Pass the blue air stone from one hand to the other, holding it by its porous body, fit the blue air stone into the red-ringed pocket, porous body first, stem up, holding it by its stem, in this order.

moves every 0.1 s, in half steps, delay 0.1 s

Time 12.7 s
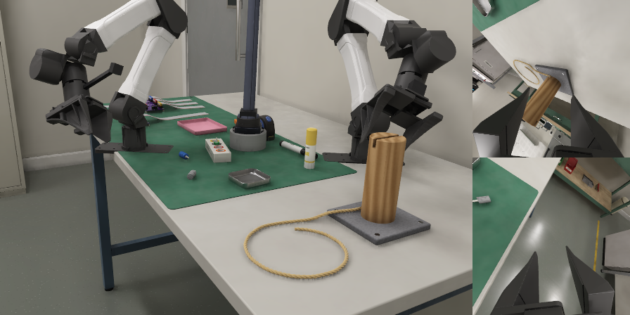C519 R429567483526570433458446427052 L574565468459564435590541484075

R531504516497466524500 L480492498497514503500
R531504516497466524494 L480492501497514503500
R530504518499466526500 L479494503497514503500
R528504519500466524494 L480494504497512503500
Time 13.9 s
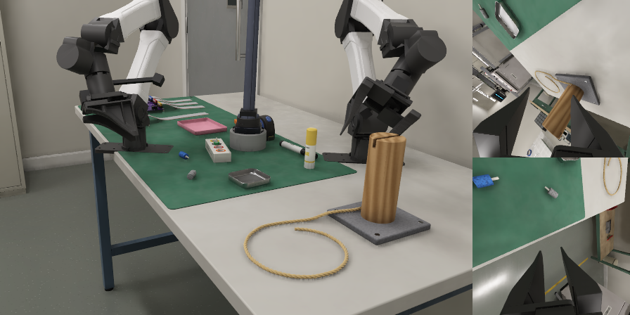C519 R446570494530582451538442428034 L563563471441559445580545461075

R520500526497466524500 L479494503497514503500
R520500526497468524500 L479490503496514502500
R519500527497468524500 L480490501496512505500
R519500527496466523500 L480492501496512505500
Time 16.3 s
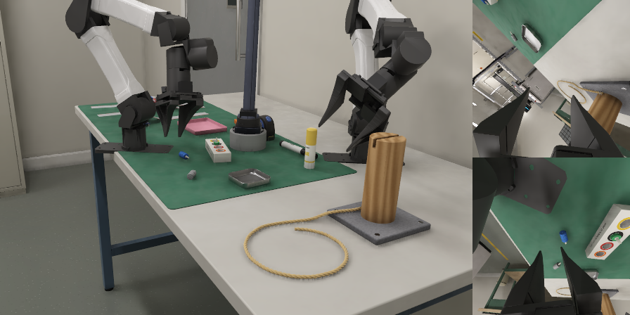C519 R466578523509594468586509550034 L551560473424552462563548439075

R501518508498486509500
hold
R500504500499498502500
hold
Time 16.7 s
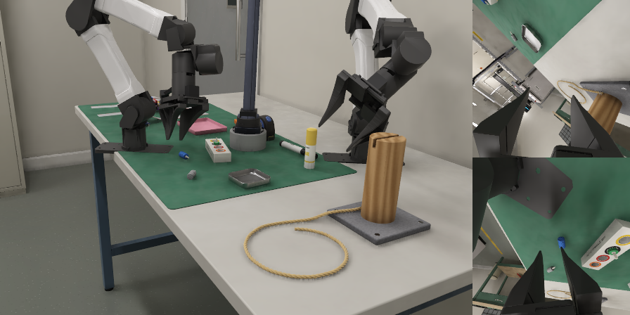C519 R467580525507594468582513556034 L551560473424552462563548439075

hold
R503504500500498500495
R517518496500498497500
R531532492502498494500
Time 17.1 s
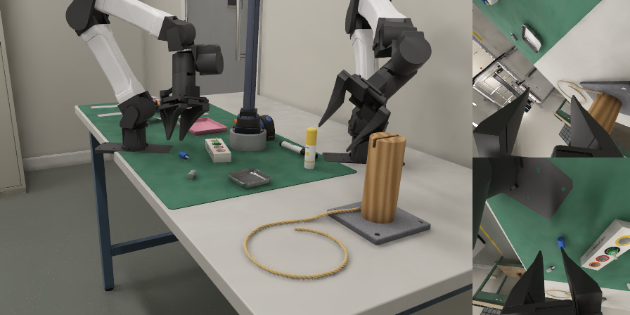C519 R467581524508594467581513557029 L551560473424552462563548439075

R531540495504496493500
R520538496504498493500
R508534497502498494500
R504528498
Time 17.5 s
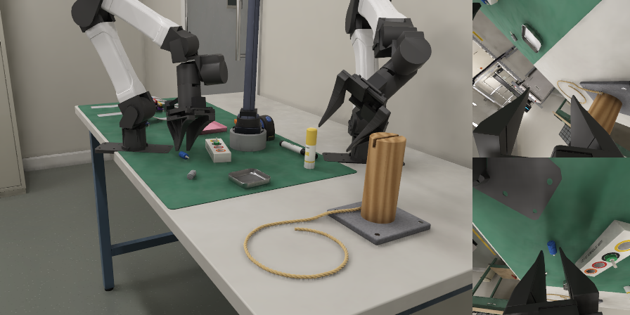C519 R472588523512594469581508558029 L551560473424552462563548439075

R503520500501500498500
R501516498
hold
R500510500500500500483
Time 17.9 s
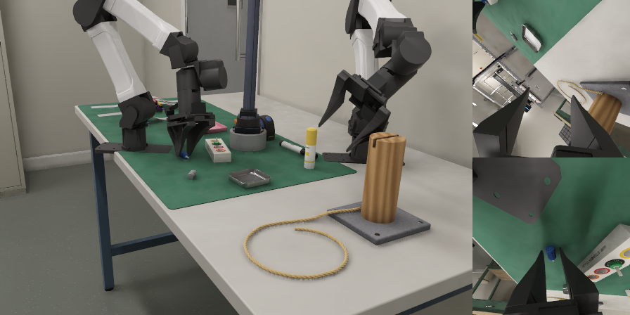C519 R472590523514594470581507559029 L551560473424552462563548439075

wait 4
R500510500500500500497
hold
hold
R498492496 L479490500502512501492
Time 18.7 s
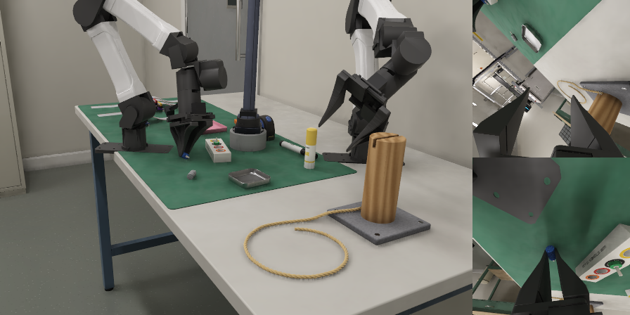C519 R472590523514594470581507559014 L551560473424552462563548439075

R497474495497502497500 L460482500505522504484
R490448481490508494500 L445474499507528504500
R487430467479514487500 L438470501509532505492
R484426454473518485500 L431466503512536505500
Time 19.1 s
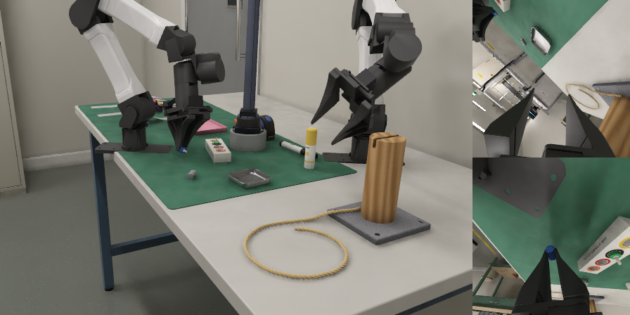C519 R471584521514593465583508556014 L543557473418552474554551433051

R488432450471520485500 L429468505512538505493
R505442446469522486500 L427470508512538505500
R530448444469522484500 L426474512512536505492
R561454442469522484500 L423474512513536503500
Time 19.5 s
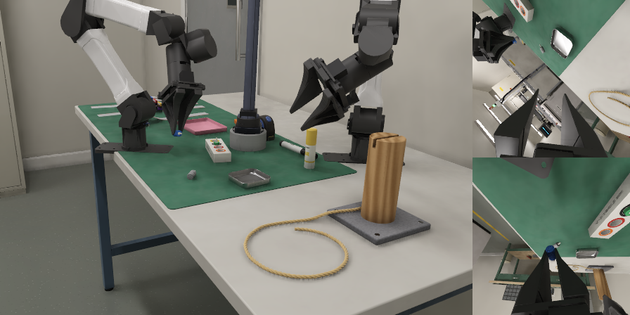C519 R470572511516582446590510542014 L529551473413550498534557426036

R587458440469520481500 L421472511512538505492
R591458444468520482500 L420468507512538505500
R580458448471522485500 L420466507512536505492
R568450450469524486500 L417468510510536506500
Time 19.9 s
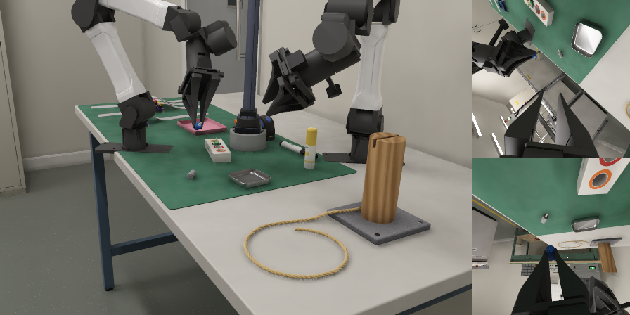C519 R485564500515567427596508527014 L513545474414546523514564424020

R559446451469522486500 L417472512512534508500
R550456458474518488500 L433486519510528506500
R542468468481512488500 L450498520509520502500
R527482481490506494500 L474502517506512500500
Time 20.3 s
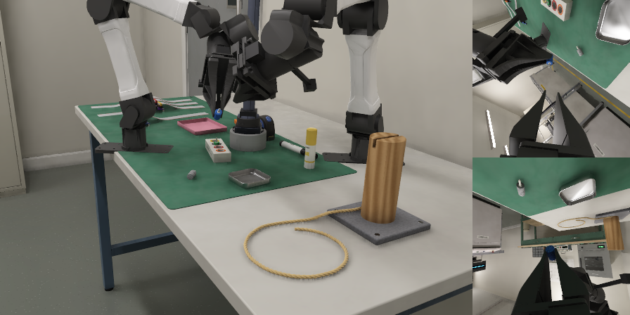C519 R495555491508552415599504512014 L498540476419540542495568427020

hold
R508496499497500497500
hold
hold
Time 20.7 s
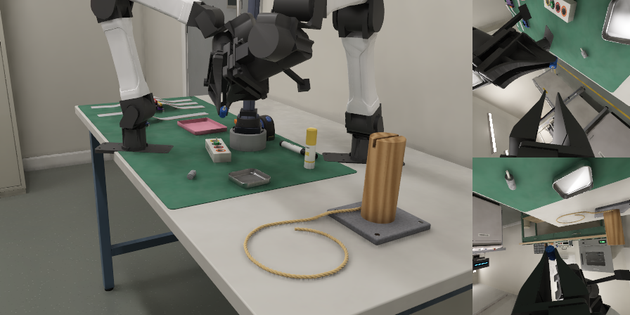C519 R497554490508549413599502510014 L496540478420540545493569428020

hold
L488514519502500501500
L481526537500500503500
L484532542
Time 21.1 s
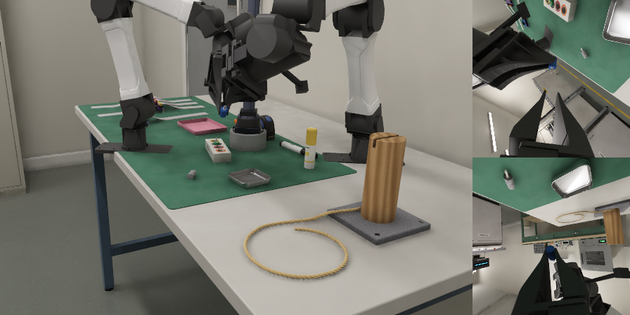C519 R497554490508549413599502510014 L495542480420539545493569428020

L491524532499498502500
L494518522
L495512517
L498508511
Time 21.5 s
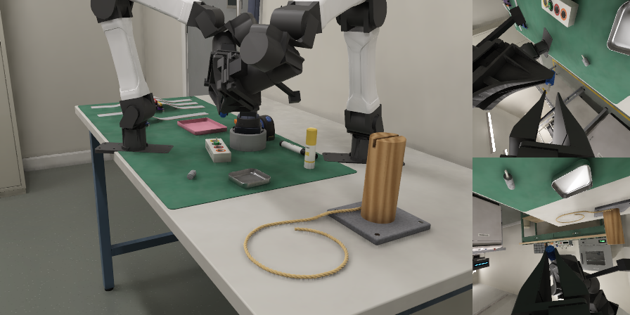C519 R497554490508549413599502510014 L493547485419539545493569428020

hold
L500500503
hold
hold
L503494505497496503500
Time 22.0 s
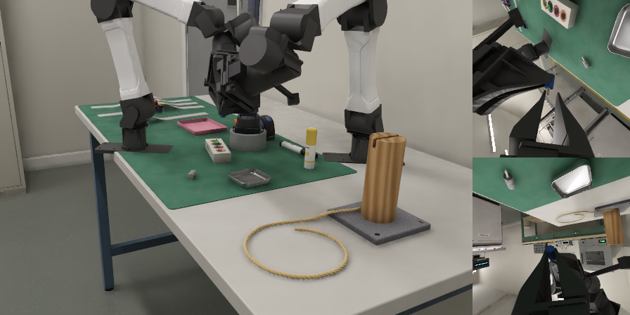C519 R497554490508549413599502510014 L492548486419538545493569428020

L506490511498494506500
L506490511498496506500
hold
L500498503
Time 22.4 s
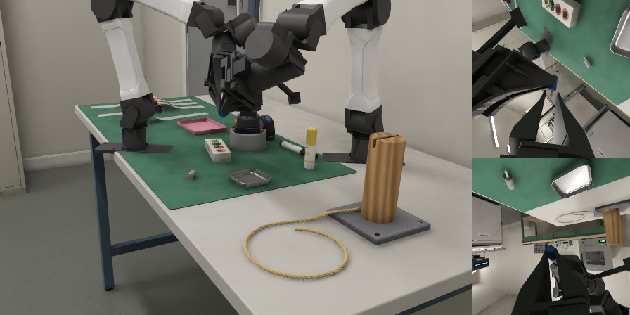C519 R497554489508549413599502510014 L493547488417537542493568427020

hold
hold
hold
L500498503499500502480
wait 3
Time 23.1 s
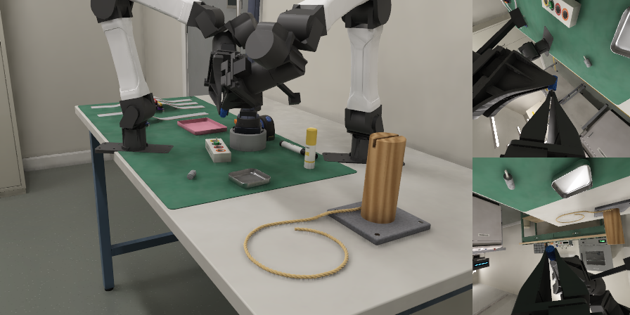C519 R497554490508549413599502510014 L493547488417537542493568427003

L500498500
hold
hold
R503500500500500500520
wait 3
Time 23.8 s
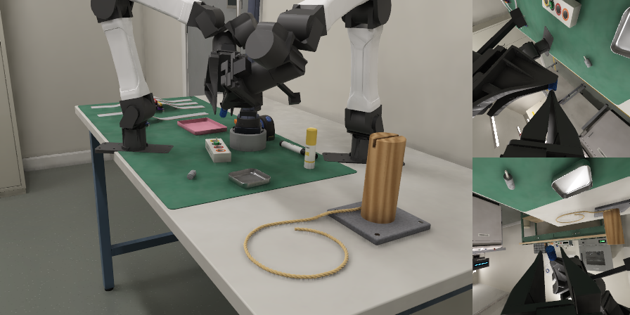C519 R497554489508549413599502510034 L493547488417537542493568427002

R499492510
R492480530
R470466540501500498500
R436458534503500497500
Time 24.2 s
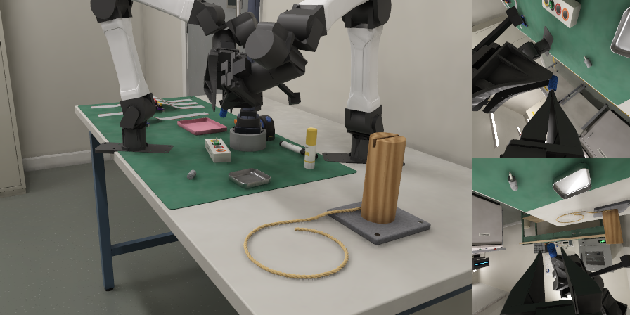C519 R496552493508549413599503511034 L493547488417537542493568427002

R410454527504498495500 L499500504496502499500
R404456533505496497500 L497504513490504499500
R402462536504496498500 L492512525481508497500
R400466535504496501500 L488522540474514493500
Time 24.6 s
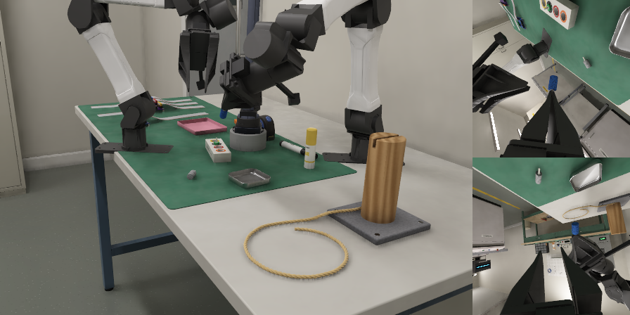C519 R480543499511551415599499512034 L493548489418539542492566425002

R407466530504494498500 L486528552470518492500
R419468525 L488530559470520492500
R444478518501496498500 L490530557468520491500
R471490509 L488530556468520491500
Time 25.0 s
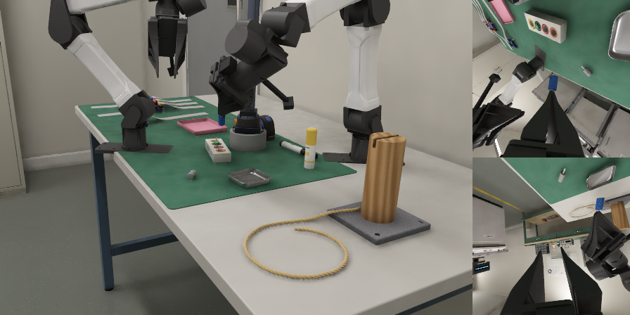C519 R463537505514553416599498515034 L490554499426552543485550415002

L488530550468520491500
L489532546470520492500
L490532545470522492500
L493534544470522492500
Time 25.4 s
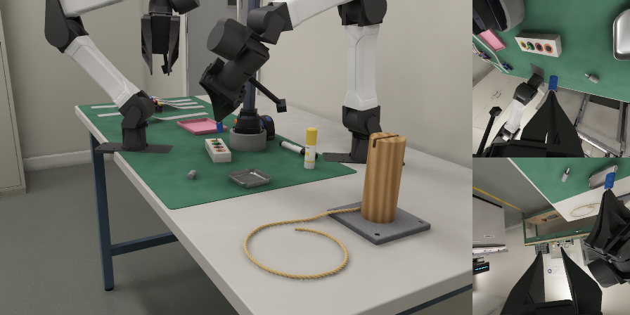C519 R461537506514553416599498515034 L487560509435565540475533409002

L492534552468520491500
L491532559470520489500
L493530566468518491500
L496528571467518492500
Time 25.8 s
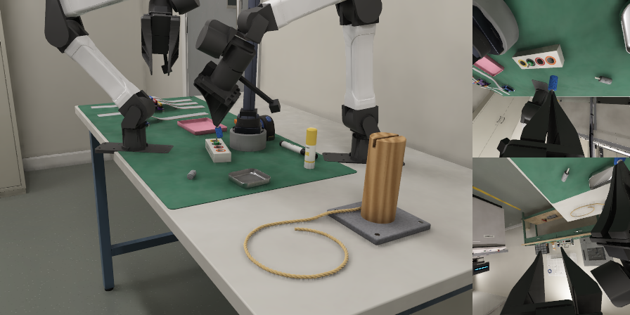C519 R461537506514553416599498515034 L485565520445576534464515408002

L500528567470516492500
L500528548479510497500
L502528528487506499500
L502518515
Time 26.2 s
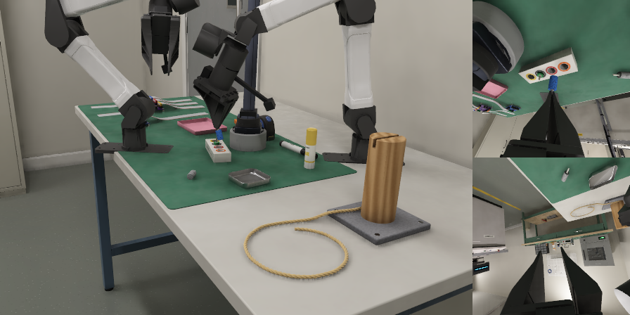C519 R461537506514553416599498515034 L485569530450583525456501410002

hold
hold
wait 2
L493512502502500501500
L492522503505500504500
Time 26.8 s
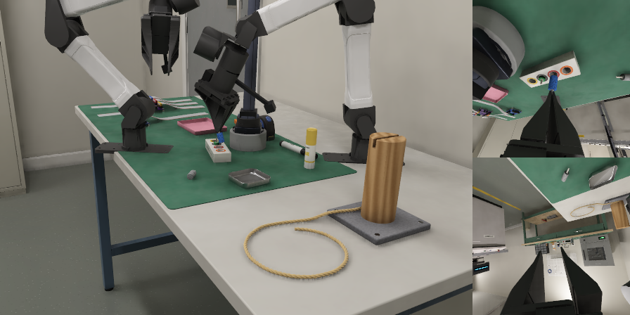C519 R461537506514553416599498515034 L486571532451583524455499411002

L492524506505502504500
L496520505505502504500
L500510500508500515500
L507506495514500526500
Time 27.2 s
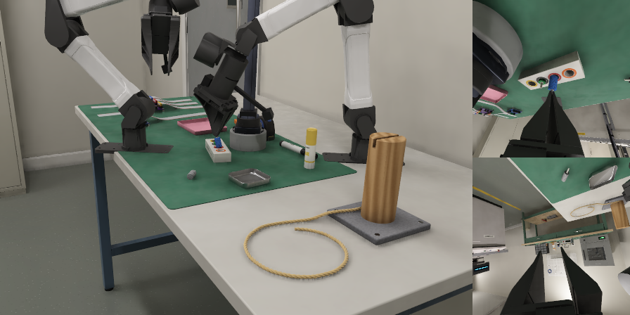C519 R461537506514553416599498515034 L484575533447581527454500411002

L515508495516502533500
L514502496518502534500
L511498499513502525500
hold
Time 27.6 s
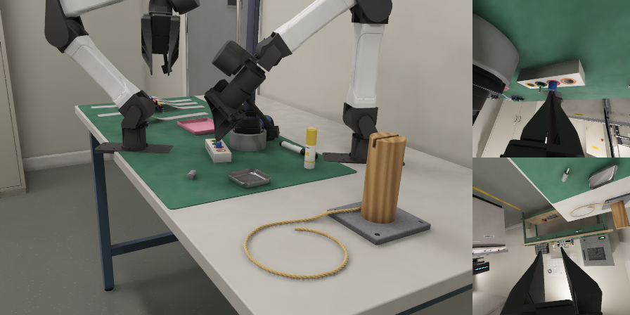C519 R461537506514553416599498515034 L486576532432565535454500411002

hold
hold
L503504500
L502510501
L499514502
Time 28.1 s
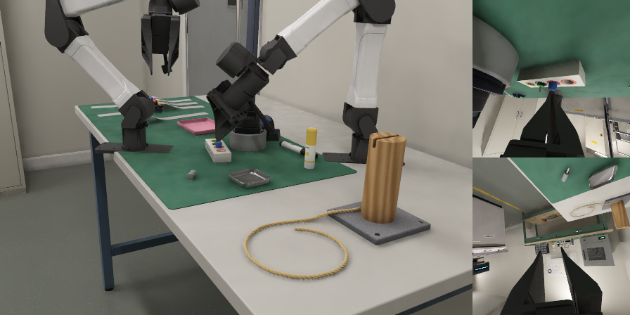C519 R461537506514553416599498515034 L486576531431563536454500411002

L498516499
L500514500
hold
hold
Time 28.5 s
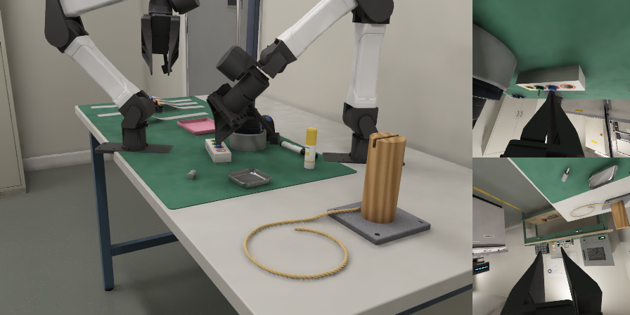C519 R461537506514553416599498515034 L486578531431562536454500411002

L502508501500500500518
hold
hold
hold
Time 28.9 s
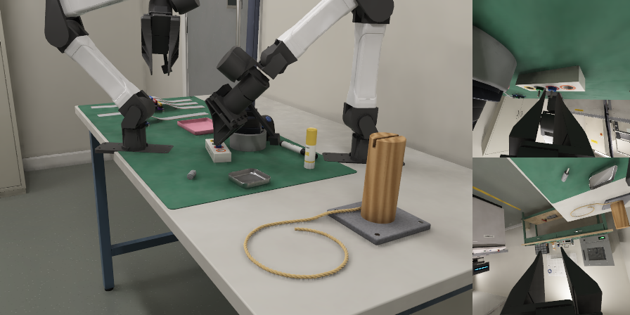C519 R461537506514553416599498515034 L486578532431562536454499411020

L500498500
L501482498
L504464495
L508444497
L515428492
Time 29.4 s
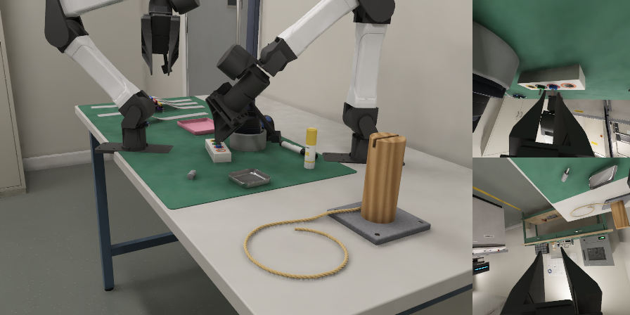C519 R461537506514553416599498515034 L487576531431563536454500411020

L526420486
L530424484
L530436484
L521456489
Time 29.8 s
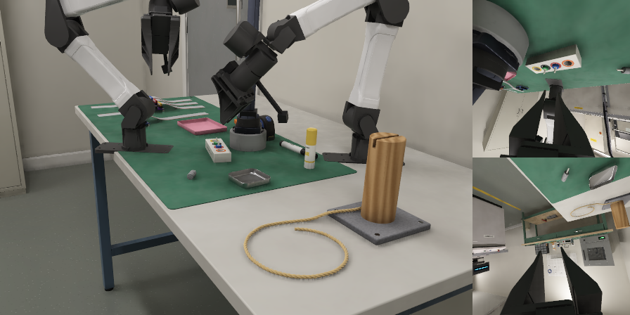C519 R461537506514553416599498515034 L491562529431563536454500411020

L511476494
hold
hold
hold
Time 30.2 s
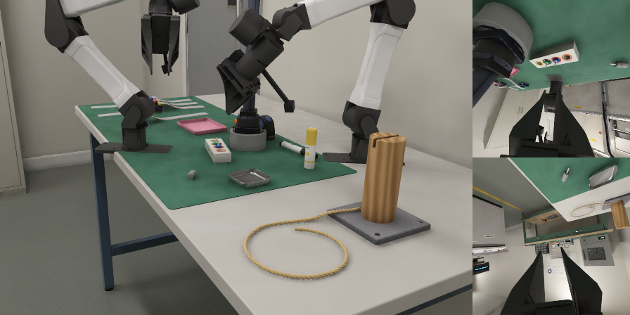C519 R461537506514553416599498515034 L494558528431563536454500411020

hold
hold
hold
hold
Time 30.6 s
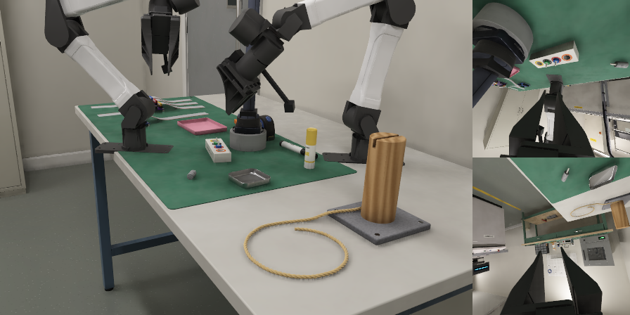C519 R461537506514553416599498515034 L494558528431563536454500411020

hold
hold
hold
hold
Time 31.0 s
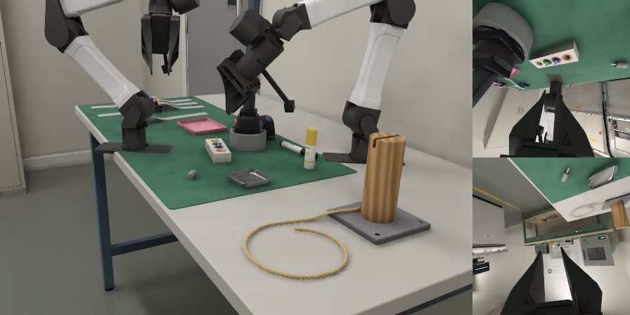C519 R461537506514553416599498515034 L494558528431563536454500411020

done
